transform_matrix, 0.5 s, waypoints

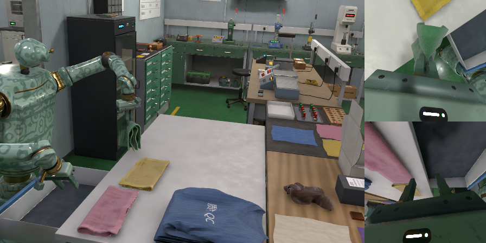R 477 -329 895, 15 50 -85, -98 -1 -18, 50. L 531 188 978, 6 2 -100, -75 -66 -6, 8. Base. Camera 1112 -1409 1599, -18 92 -34, 98 21 5
right matrix: 0.099 -0.984 0.150 0.477 -0.863 -0.010 0.504 -0.329 -0.495 -0.180 -0.850 0.895; gripper: 0.050
left matrix: 0.656 -0.752 0.057 0.531 -0.754 -0.656 0.018 0.188 0.024 -0.055 -0.998 0.978; gripper: 0.008
base: 0.000 0.000 0.000

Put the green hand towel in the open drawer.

right matrix: 0.099 -0.984 0.150 0.477 -0.864 -0.010 0.504 -0.329 -0.494 -0.179 -0.851 0.895
left matrix: 0.119 -0.975 0.185 0.475 -0.993 -0.120 0.008 0.048 0.014 -0.185 -0.983 0.968; gripper: 0.005
